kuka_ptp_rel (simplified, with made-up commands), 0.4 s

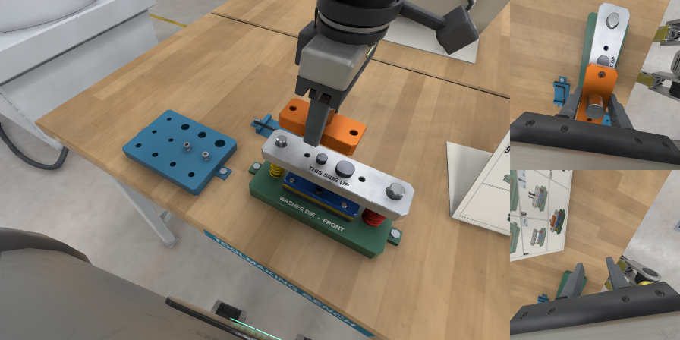R joints 135 80 -106 132 -66 106 119, 280 -301 217, 1 0 -100, -91 -42 0, 41. L joints 121 19 -108 106 117 -76 157, 368 25 171, 0 0 -100, -98 22 0, 46. Torso joints 401. Base. Head 20 54. Camera 109 25 404, 55 20 -81, 34 -94 0

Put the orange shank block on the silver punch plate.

R: PTP_REL {A1 -0.02, A2 0.06, A3 -0.02, A4 0.05, A5 -0.05, A6 -0.02, A7 -0.02}
L: PTP_REL {A1 -2.50, A2 -5.92, A3 -1.32, A4 -0.73, A5 -2.23, A6 3.86, A7 5.49}
L: GRIP(36.1)
